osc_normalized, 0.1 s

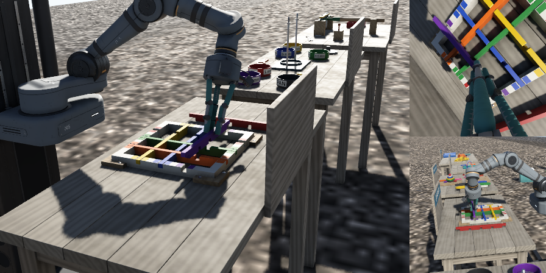R 570 89 60, 1 -49 -87, -100 -1 0, 20. Base. Camera 1056 -982 492, -40 84 -36, 91 42 -2

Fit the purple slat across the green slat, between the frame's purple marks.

[0.001, -0.002, -0.006, 0.000, 0.000, 0.000, 0.99, 0.000, 0.000, 0.000]
